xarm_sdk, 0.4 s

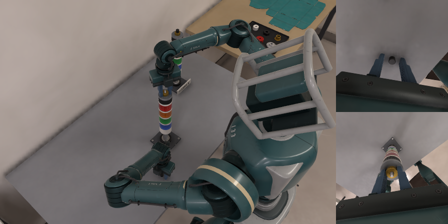R 468 -38 360, 0 0 -100, -48 -88 0, 26. L 360 118 12, 0 0 -100, -98 -18 0, 38. Base. Camera -38 552 1239, 39 -47 -79, -77 -64 0
right.set_servo_cartesian([468.3, -38.1, 359.9, 179.9, -0.1, -28.7])
right.set_gripper_position(202)
left.set_servo_cartesian([360.4, 117.9, 12.0, 180.0, 0.2, -79.5])
left.set_gripper_position(291)
base.move(0.0, 0.0, 0.0)

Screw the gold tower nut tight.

right.set_servo_cartesian([468.3, -38.1, 359.9, 180.0, -0.1, -29.2])
right.set_gripper_position(295)
left.set_servo_cartesian([360.4, 117.9, 11.1, 179.9, 0.2, -79.5])
left.set_gripper_position(59)
